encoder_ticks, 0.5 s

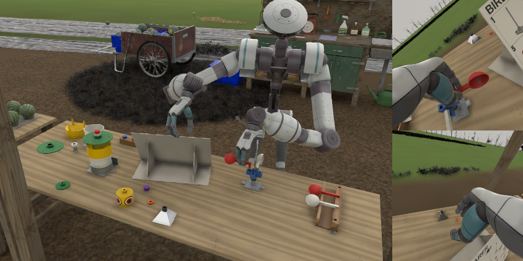R joints 58 57 -23 111 40 -89 79, 746 -421 341, 26 27 -93, 70 -71 -1, 50, tips 21 23 153, 30 93 154, 6 93 154. L joints 59 14 -61 113 13 -96 54, 605 -138 137, 2 0 -100, -98 20 -2, 6, tips 21 -43 153, 28 -69 154, 6 -70 155. Torso joints 509. Base. Camera 2161 -45 1085, -87 -19 -45, -22 98 1
2708,2695,1790,3312,2498,1031,2950,50,21,23,153,30,93,154,6,93,154,2722,2205,1356,3332,2191,959,2666,6,21,-43,153,28,-69,154,6,-70,155,509,0,0,2048

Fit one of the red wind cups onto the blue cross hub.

2708,2695,1790,3312,2498,1031,2950,50,21,23,153,30,93,154,6,94,154,2702,2223,1342,3348,2141,1002,2685,0,23,-69,143,29,-52,147,6,-61,150,509,0,0,2048
